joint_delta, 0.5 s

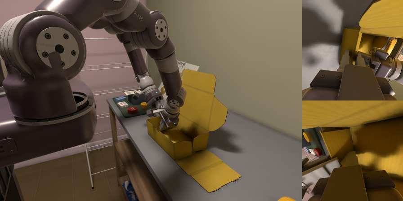R joints -20 49 55 49 75 30 -45, 475 75 883, 9 55 -83, -4 -83 -55, 0. L joints 7 50 36 75 69 41 -69, 487 100 924, 10 -61 -79, -5 -79 61, 23. Torso joints 840. Base. Camera 59 -542 1272, 47 82 -33, 86 -51 -3

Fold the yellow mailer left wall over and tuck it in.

R504519525452558534451500 L495502503498509500497499 B500500500
